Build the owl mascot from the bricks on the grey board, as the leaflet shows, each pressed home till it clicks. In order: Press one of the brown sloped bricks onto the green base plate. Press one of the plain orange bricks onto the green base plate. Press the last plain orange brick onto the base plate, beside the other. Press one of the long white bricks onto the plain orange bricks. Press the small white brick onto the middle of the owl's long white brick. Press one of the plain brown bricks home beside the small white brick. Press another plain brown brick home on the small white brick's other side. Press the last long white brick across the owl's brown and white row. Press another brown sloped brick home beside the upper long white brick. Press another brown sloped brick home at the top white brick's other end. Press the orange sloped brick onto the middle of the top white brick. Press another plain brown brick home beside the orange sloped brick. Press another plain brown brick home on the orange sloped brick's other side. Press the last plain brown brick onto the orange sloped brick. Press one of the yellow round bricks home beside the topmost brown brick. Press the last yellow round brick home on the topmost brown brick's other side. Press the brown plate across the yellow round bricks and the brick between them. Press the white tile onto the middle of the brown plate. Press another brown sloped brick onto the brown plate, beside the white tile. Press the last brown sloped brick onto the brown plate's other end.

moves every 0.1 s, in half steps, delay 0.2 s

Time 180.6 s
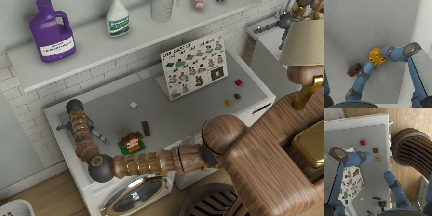C556 R663807565500600500462500407044t500468679i643500660m500532679r355500658e752756515 L407909479500600500471500404025t500522678i641500662m500478678r360500662e450808389

L505418490500494500500i493500505m499533479r508500505e487454475
L513400477500486500500r508500505e486444458
L525400454500480500500r508500505e493450435
L538414432499476498500i501500499r508500505e502462417
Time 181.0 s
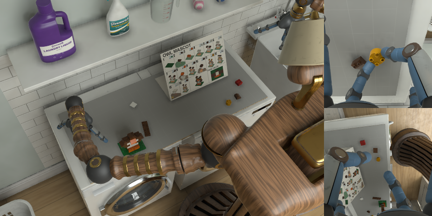C556 R663807566500600500462500407044t500468679i643500660m500532679r355500658e752756515 L408895478499600500474500403025t500522678i629500671m500478678r370500669e448799382

L548430416499472498500m500533479r509500505e511472406
L557444411501470497500e519476399
L571452417501468497500r505500502e523480406
L587458433499466496500r504500502e525488422
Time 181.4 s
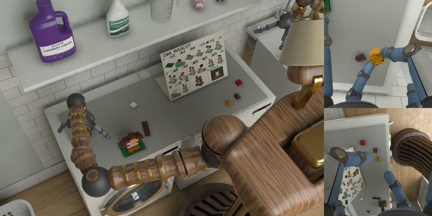C556 R663807565500600500462500407044t500468679i643500660m500532679r355500658e752757515 L416877463498600500493500400025t500522678i625500674m500478678r379500675e450792361

L601468468499466496500e518498452
L610480501499466496500e506504487
L613492530499468496500e494512521
L609498550499470496500
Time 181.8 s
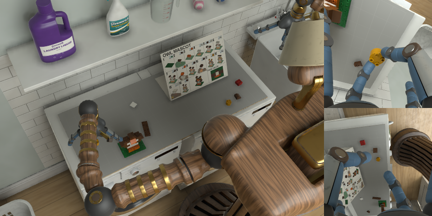C556 R663807565500600500462500407044t500468679i643500660m500532679r355500658e752756515 L436868452498600501518501402025t500522678i624500674m500478678r384500677e454792349

L608502559499472498500
L599508555499476498500
L560536535499482498500e494530546
L521564512499490498500e503532522
